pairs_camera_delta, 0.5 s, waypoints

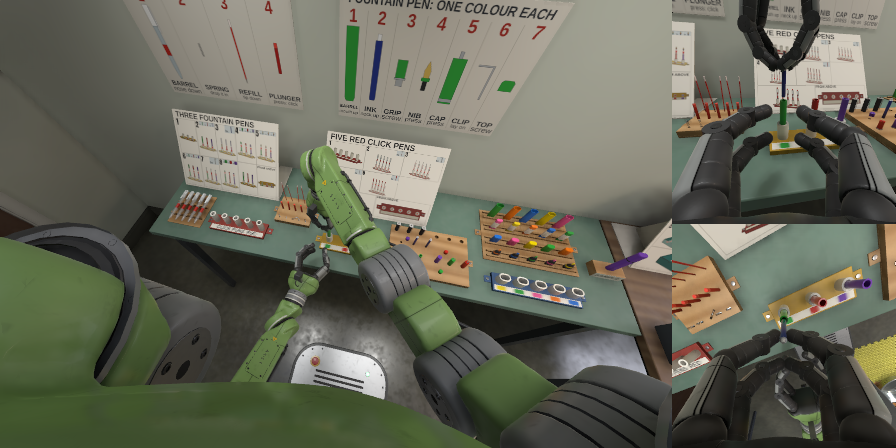R -37 -7 809, 0 52 85, 82 49 -30, 4, tips 18 -10 146, 18 10 146, -18 7 145, -18 -6 145. L -58 90 830, 37 -78 50, 93 31 -19, 26, tips 18 21 147, 18 -21 147, -18 -21 147, -18 21 147. Base. Camera 834, 0 -52 -86

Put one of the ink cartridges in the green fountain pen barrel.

R: position x=+0 y=+3 z=+7 rotation rx=+0.1 ry=-0.1 rz=+0.1 grip=-4 thumb thumb_x=+0 thumb_y=+4 thumb_z=-1 index index_x=+0 index_y=-6 index_z=-2 middle middle_x=+0 middle_y=-2 middle_z=-1 ring ring_x=+0 ring_y=+3 ring_z=-1 | L: position x=+0 y=+0 z=+0 grip=+1 thumb thumb_x=+0 thumb_y=+1 thumb_z=+0 index index_x=+0 index_y=+0 index_z=+0 middle middle_x=+0 middle_y=+0 middle_z=+0 ring ring_x=+0 ring_y=+0 ring_z=+0 | base forward=+0 left=+0 turn_left=+0.0
